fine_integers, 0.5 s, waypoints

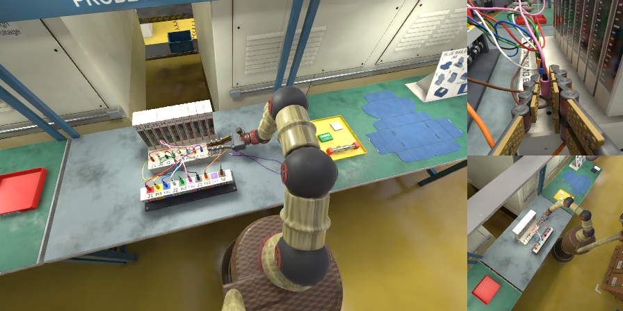R 615 159 89, 11 97 -19, 99 -11 2, 12. Base. Camera 46 174 924, 50 -12 -86, -23 -97 0
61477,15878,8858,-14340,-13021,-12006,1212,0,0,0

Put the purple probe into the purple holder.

61276,13804,11876,-14337,-13072,-11972,2329,7,4,0
